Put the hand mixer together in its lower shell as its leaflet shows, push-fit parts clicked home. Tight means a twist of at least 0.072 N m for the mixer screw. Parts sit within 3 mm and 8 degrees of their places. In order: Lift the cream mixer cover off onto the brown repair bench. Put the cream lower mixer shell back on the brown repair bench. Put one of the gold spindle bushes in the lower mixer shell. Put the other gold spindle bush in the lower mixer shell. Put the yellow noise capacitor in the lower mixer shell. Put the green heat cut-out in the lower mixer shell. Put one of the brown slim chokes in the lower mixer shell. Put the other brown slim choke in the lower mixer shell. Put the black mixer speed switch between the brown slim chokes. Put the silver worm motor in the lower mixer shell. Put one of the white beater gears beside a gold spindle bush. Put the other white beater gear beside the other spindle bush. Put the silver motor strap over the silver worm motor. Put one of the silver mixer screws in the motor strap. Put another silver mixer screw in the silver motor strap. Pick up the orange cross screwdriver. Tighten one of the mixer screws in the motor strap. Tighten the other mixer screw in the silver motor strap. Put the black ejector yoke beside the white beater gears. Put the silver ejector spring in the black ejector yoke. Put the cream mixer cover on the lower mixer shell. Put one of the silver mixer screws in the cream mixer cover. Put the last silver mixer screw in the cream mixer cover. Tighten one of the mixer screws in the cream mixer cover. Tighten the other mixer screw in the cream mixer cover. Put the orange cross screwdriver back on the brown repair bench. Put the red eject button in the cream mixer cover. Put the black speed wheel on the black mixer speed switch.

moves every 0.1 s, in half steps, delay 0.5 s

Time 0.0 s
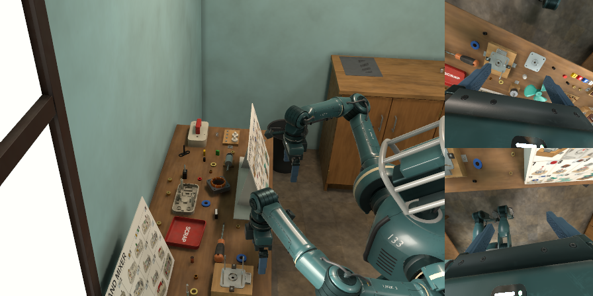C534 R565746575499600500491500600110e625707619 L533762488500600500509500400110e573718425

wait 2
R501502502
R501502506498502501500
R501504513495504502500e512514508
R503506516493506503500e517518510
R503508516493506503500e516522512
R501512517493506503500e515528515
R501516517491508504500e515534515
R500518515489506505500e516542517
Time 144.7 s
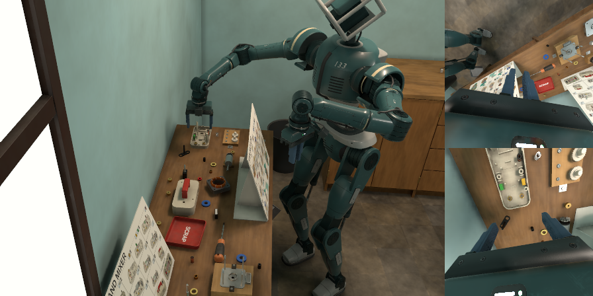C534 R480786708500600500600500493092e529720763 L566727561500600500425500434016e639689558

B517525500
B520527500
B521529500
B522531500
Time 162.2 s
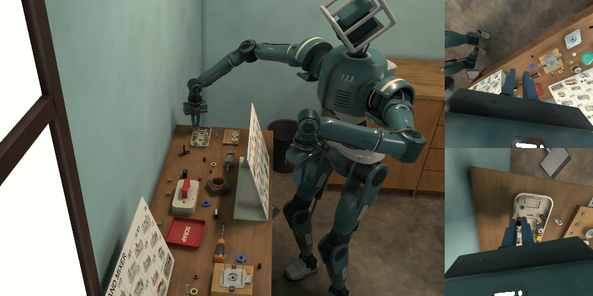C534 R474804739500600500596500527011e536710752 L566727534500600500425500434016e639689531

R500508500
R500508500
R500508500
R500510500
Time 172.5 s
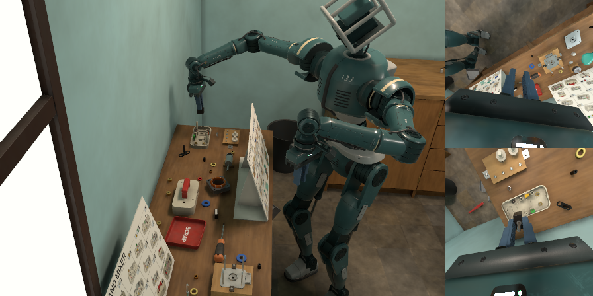C534 R480778738513599497478500402017e542702760 L566727534500600500425500434016e639689531

R500526500e496516491
R500514500e498510495
R500506500
hold
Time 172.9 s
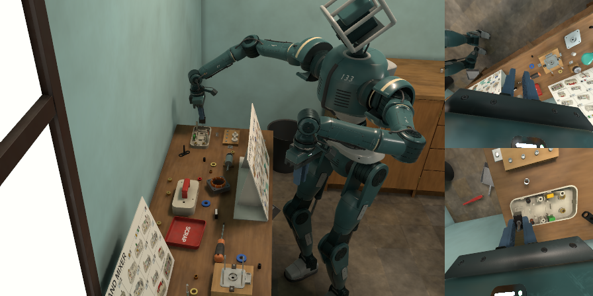C534 R481798746514599498491499400017e539708756 L566727534500600500425500434016e639689531

R500502500
hold
hold
hold
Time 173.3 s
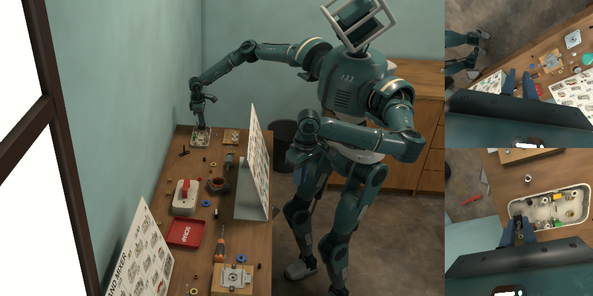C534 R481806746514599499492500400017e537711753 L566727534500600500425500434016e639689531

hold
hold
R500500500499498503500
R500504500498498505500
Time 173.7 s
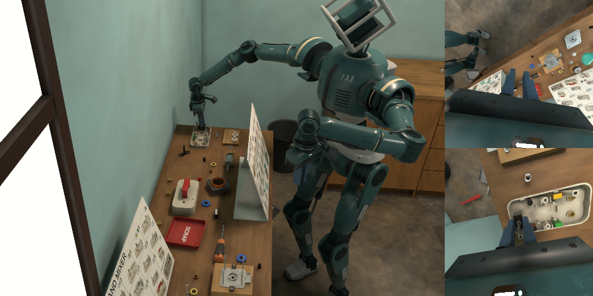C534 R481806746513599499491500400017e537711753 L566727534500600500425500434016e639689531

R500508500496500506500
R500508500
R500500500500500500500
hold
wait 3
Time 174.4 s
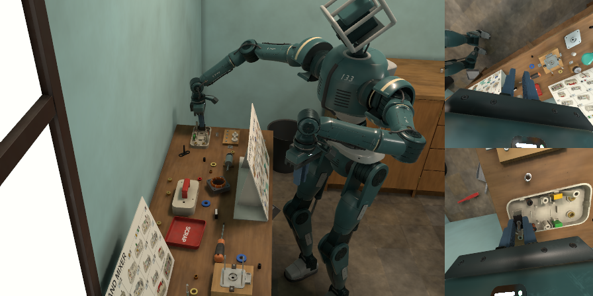C534 R481807746510599497492498400017e538711754 L566727534500600500425500434016e639689531

hold
hold
R502506499
R502510499
R502512499
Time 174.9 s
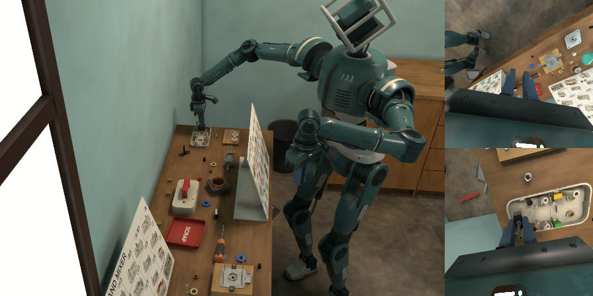C534 R481807746510599497492498400017e538711754 L566727534500600500425500434016e639689531

R502514499
R502516499
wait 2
R499516498
hold
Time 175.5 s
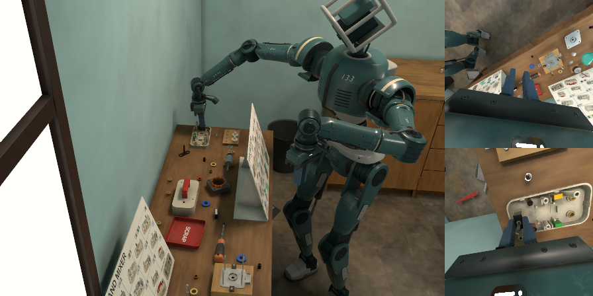C534 R481807746510599497492498400017e538711754 L567727534500600500425500434016e639689531

hold
hold
R499516498
hold
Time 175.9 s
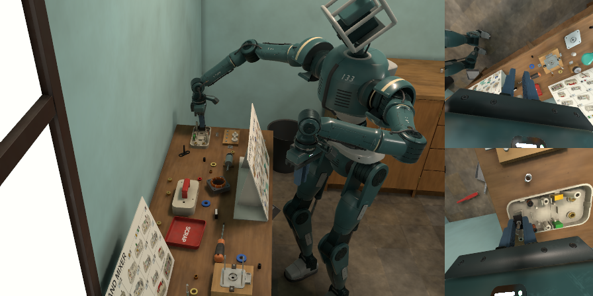C534 R482807746510599497492498400017e538711754 L567728534500600501425500434016e639689531

hold
hold
R499518498
hold
hold
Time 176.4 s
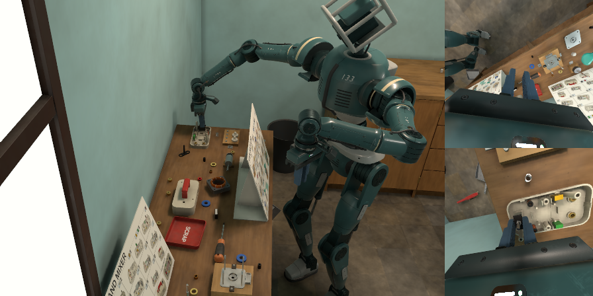C534 R482807746510599497492498400017e538711754 L567728534500600501425500434016e639689531

R497518499
hold
R500518500
hold
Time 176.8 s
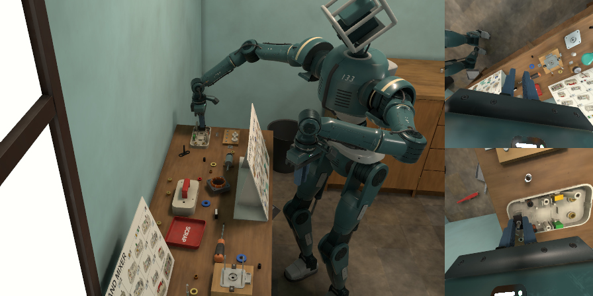C534 R482807746510599497492498400017e538711754 L567727534500600501425500434016e639689531

hold
R502512499
R502506499500500500510
R502504499499500498505
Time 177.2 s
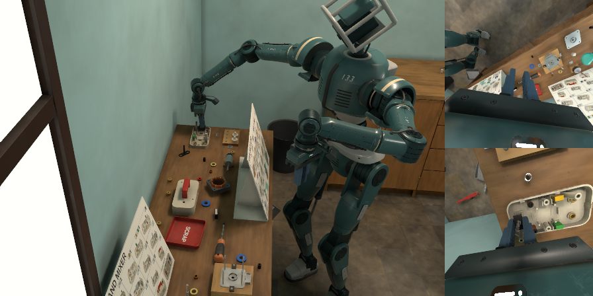C534 R482808746510599497492498400017e538712754 L567727534500600501425500434016e639689531

hold
hold
hold
hold
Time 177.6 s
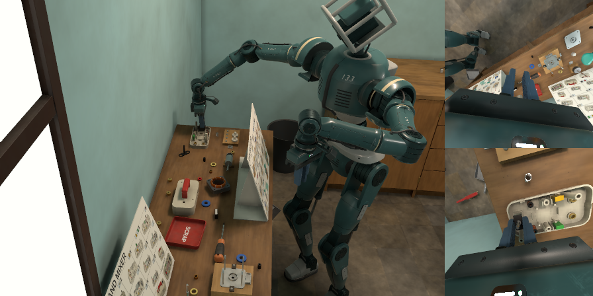C534 R482808746510599497492498400017e538712754 L567728534500600501425500434016e639689531

hold
R500494500
R500484500
R500472500
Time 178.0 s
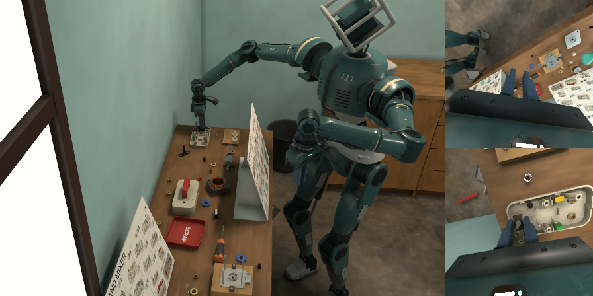C534 R482808746510599497492498400022e538712754 L566727534500600500425500434016e639689531

R500466500501500502500
R500464500502500504500
R499466498501500506500
R500478500502500510500
R498492501503500512500
